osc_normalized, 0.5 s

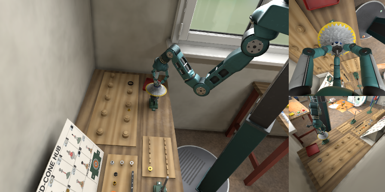R 474 105 205, -5 9 -99, -98 20 7, 37, tips 0 -24 152, 25 14 153, -24 14 153. Base. Camera -44 929 914, 45 -61 -66, -74 -66 11

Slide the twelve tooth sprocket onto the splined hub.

[-0.005, 0.017, -0.031, 0.003, -0.002, -0.006, 0.70, 0.000, 0.000, 0.000, 0.000, 0.000, 0.000, 0.000, 0.000, 0.000, 0.000, 0.000, 0.000]
